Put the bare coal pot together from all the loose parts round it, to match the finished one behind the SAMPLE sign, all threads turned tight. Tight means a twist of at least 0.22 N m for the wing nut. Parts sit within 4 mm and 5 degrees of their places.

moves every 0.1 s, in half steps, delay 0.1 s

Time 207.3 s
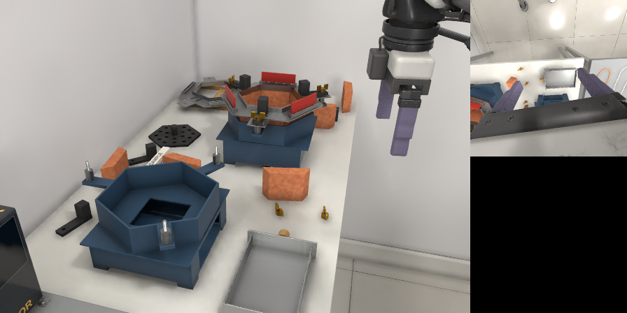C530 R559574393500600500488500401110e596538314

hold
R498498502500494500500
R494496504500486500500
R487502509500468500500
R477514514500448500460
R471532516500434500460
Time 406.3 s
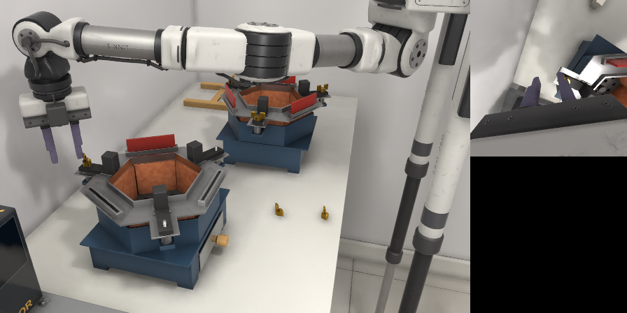C530 R422605430500600500592500538033e512552427

R546500471500470500500
R535500451500468500500
R518500443500468500500
R491500455502470500500
R468502476502470498500
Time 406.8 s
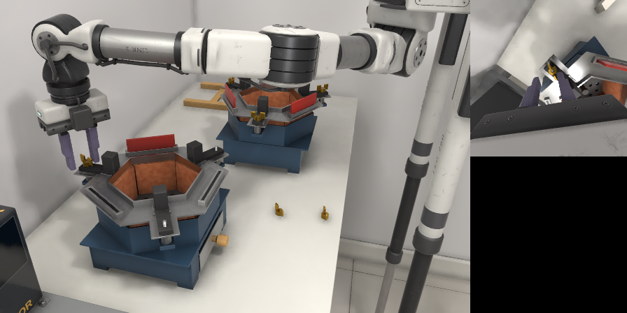C530 R431605423499600500576501565034e521551417

R458500503500470498500
R458500527498470500500
R475500540498470502500
R499502542500468502500
R528502524500468500500
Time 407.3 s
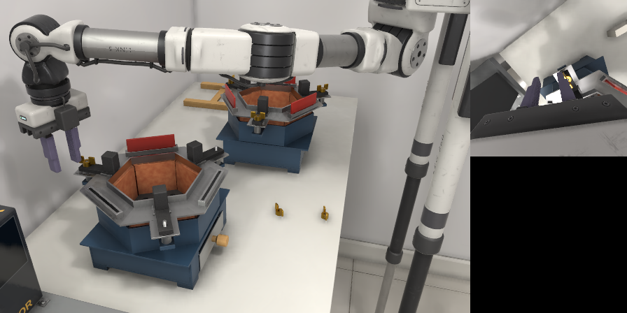C530 R423605425500600500556500583033e513552426

R545502509500470500500
R540506503500480500500
R525514508502492498466
R509514507
hold
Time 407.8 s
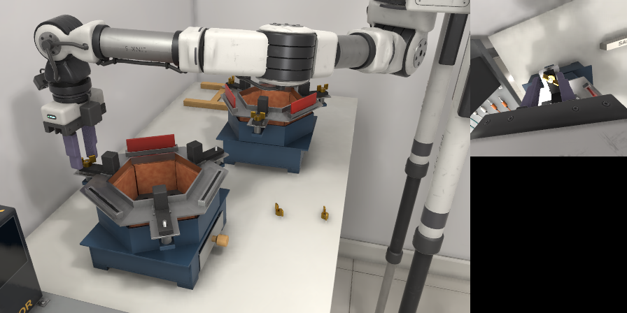C530 R431607429500600500537500593034e520551418

hold
hold
hold
hold
hold
R500500498498526502500
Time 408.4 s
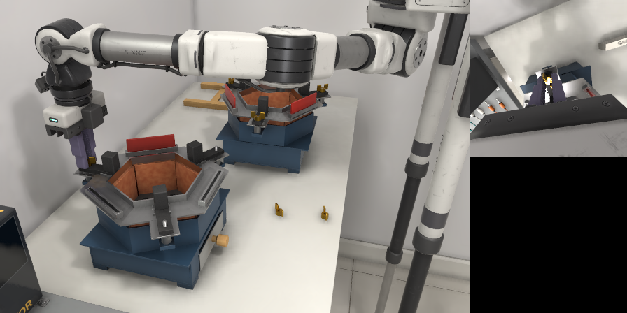C530 R431608429500600501538499593014e520551418

R500500498498554502500
R500500498498566500500
R500500498498566500500
R500500498498566500500
R500500498500566500500
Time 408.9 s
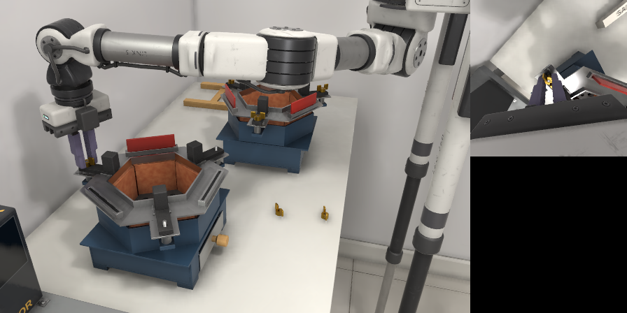C530 R431608429500600500572500569014e520552417

R500500498498566500500
R500500498498568500500
R500500498498568500500
R500500498500564500500
R500500498500550500500
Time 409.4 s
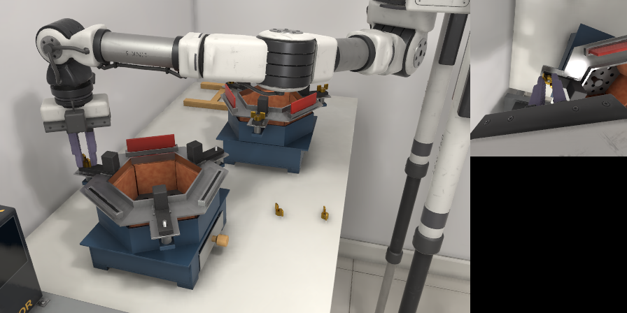C530 R431608429500600500599500517014e520553417

R498500498498534500500
R500500500500492500500
hold
hold
hold
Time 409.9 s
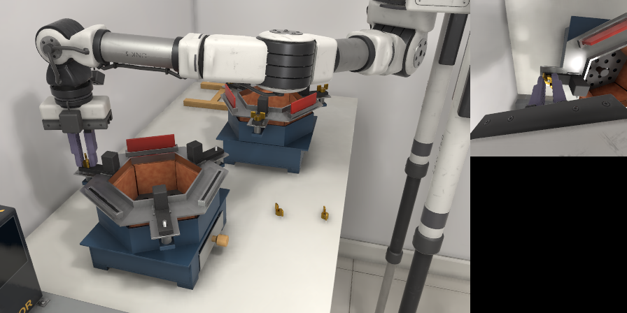C530 R431608429500600500600500501014e520553417

hold
R500500500500500500516
hold
hold
hold
R500496500
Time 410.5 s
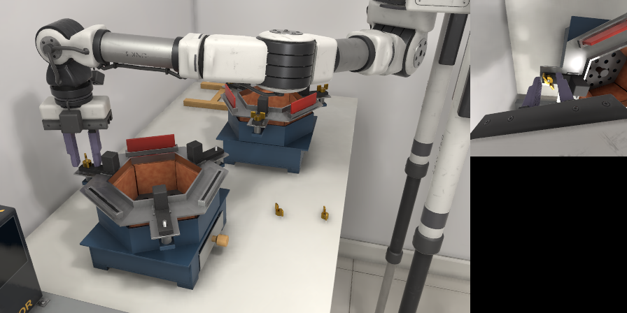C530 R431608429500600500600500502030e520553417

R500478500
R502456504500498500492
R509434513
R520426527500494500500
R538442553500488500500
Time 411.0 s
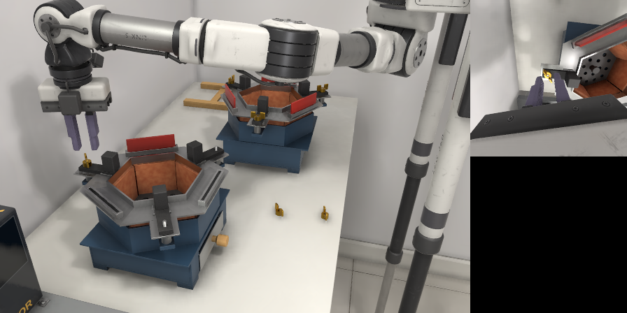C530 R432597431500600500600500503022e521549418

R556466578500484500500
R569490597500480500500
R574500607502476500500
R578506611502476498500
R578506611502476498500
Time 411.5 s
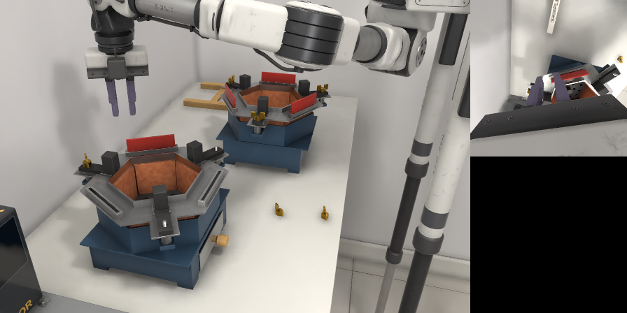C530 R448591453499600500598501520022e528542413

R578506613502476498500
R578506613500476498500
R578508613500476500500
R580506613502476500500
R580506613502476498500e476496524
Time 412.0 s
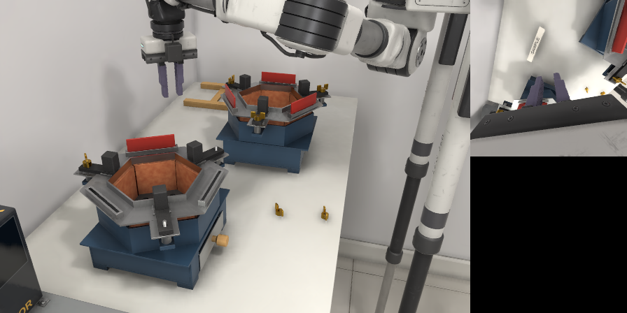C530 R469593482499600500591501541022e529536414

R578506613502476498500e462510533
R578508613502476500500e459502543
R578506613502476500500e460486553
R578504611500476500500e448504562
R578506611500476498500e445508570
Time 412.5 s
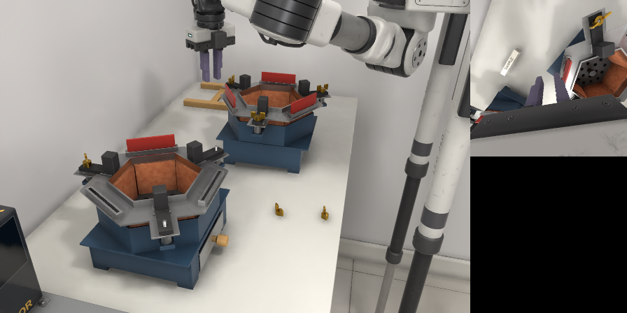C530 R488594508499600500582500558022e521534424

R578506611502476498500e448500582
R578506611502476500500e446510592
R580508611500476500500e449510602
R578514609500478500500e460496609
R574524605502478500500e470490612
